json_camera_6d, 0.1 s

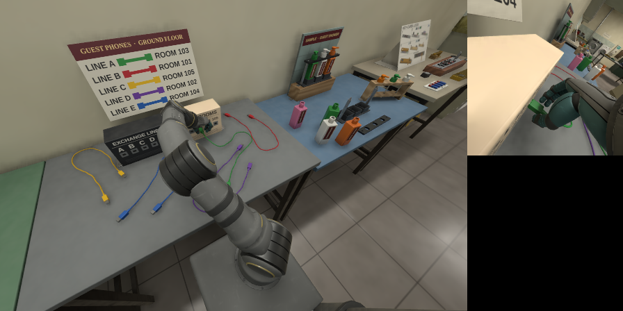R -144 -113 777, -15 44 89, 86 -38 33, 26, tips 12 21 104, 18 58 105, 4 60 105. Base. Camera 579, 0 -66 -75
{"arm": {"position": [-0.144, -0.113, 0.777], "rotation": [-0.483, -0.815, 0.320, 0.863, -0.381, 0.332], "gripper": 0.026, "thumb": [0.012, 0.021, 0.104], "index": [0.018, 0.058, 0.105], "middle": [0.004, 0.060, 0.105]}, "base": [0.000, 0.000, 0.000]}

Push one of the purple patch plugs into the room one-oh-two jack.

{"arm": {"position": [-0.131, -0.118, 0.748], "rotation": [-0.415, -0.842, 0.343, 0.901, -0.328, 0.285], "gripper": 0.029, "thumb": [0.012, 0.018, 0.104], "index": [0.018, 0.060, 0.105], "middle": [0.004, 0.061, 0.105]}, "base": [0.000, 0.000, 0.000]}
